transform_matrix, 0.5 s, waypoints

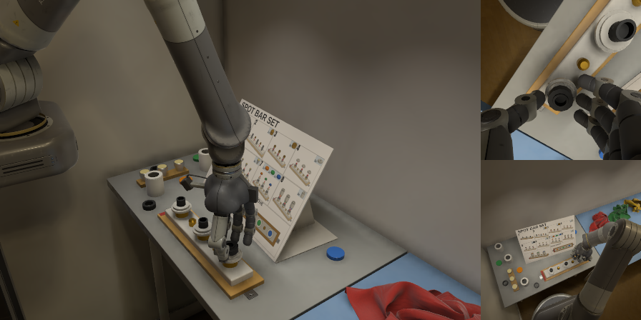R 413 -254 87, 0 0 -100, 76 65 0, 45, tips 0 -35 176, 30 33 178, 0 33 178, -30 33 178. Camera 76 -922 664, 43 78 -45, 87 -49 -2
matrix: -0.646 0.763 -0.003 0.413 0.763 0.646 -0.001 -0.254 0.001 -0.003 -1.000 0.087; gripper: 0.045; thumb: 0.000 -0.035 0.176; index: 0.030 0.033 0.178; middle: 0.000 0.033 0.178; ring: -0.030 0.033 0.178

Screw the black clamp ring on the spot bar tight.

matrix: -0.999 0.042 0.001 0.413 0.042 0.999 0.000 -0.257 -0.001 0.000 -1.000 0.087; gripper: 0.035; thumb: 0.000 -0.030 0.176; index: 0.030 0.028 0.178; middle: 0.000 0.028 0.178; ring: -0.030 0.028 0.178
